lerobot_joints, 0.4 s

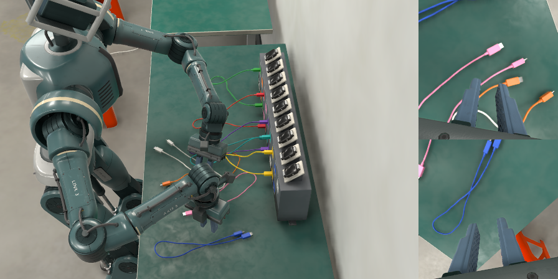R joints 38 71 -35 110 79 -95 -25, 405 -371 177, 4 6 -100, 83 -56 0, 24. L joints 69 5 -88 80 89 -67 -48, 388 -133 99, -22 -40 -89, -88 48 0, 21. Torso joints 445. Base. Camera 408 -1256 1427, 0 69 -72, 100 -3 -2
{"right_j1.pos": 37.9, "right_j2.pos": 70.9, "right_j3.pos": -35.2, "right_j4.pos": 110.3, "right_j5.pos": 79.0, "right_j6.pos": -95.5, "right_j7.pos": -24.6, "right_grip.pos": 22, "left_j1.pos": 69.1, "left_j2.pos": 4.8, "left_j3.pos": -88.2, "left_j4.pos": 79.9, "left_j5.pos": 89.5, "left_j6.pos": -67.1, "left_j7.pos": -47.7, "left_grip.pos": 19, "t1.pos": 445.1, "forward.pos": 0.0, "left.pos": 0.0, "turn_left.pos": 0.0}

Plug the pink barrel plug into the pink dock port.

{"right_j1.pos": 37.9, "right_j2.pos": 70.9, "right_j3.pos": -35.2, "right_j4.pos": 110.3, "right_j5.pos": 79.0, "right_j6.pos": -95.5, "right_j7.pos": -24.6, "right_grip.pos": 22, "left_j1.pos": 68.7, "left_j2.pos": -0.3, "left_j3.pos": -89.9, "left_j4.pos": 74.4, "left_j5.pos": 94.4, "left_j6.pos": -72.3, "left_j7.pos": -66.4, "left_grip.pos": 19, "t1.pos": 445.1, "forward.pos": 0.3, "left.pos": -0.1, "turn_left.pos": 0.0}
